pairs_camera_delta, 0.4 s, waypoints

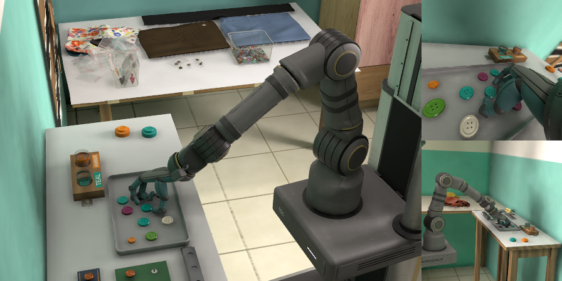R -142 150 1269, -27 94 19, -82 -33 47, 21, tips 14 16 90, 14 63 92, 5 36 62. Base. Camera 847, 0 -82 -57

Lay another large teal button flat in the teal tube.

position x=+0 y=+1 z=+0 grip=-8 thumb thumb_x=+0 thumb_y=+5 thumb_z=+0 index index_x=+0 index_y=-7 index_z=+0 middle middle_x=+0 middle_y=+0 middle_z=+0 | base forward=+0 left=+0 turn_left=+0.0
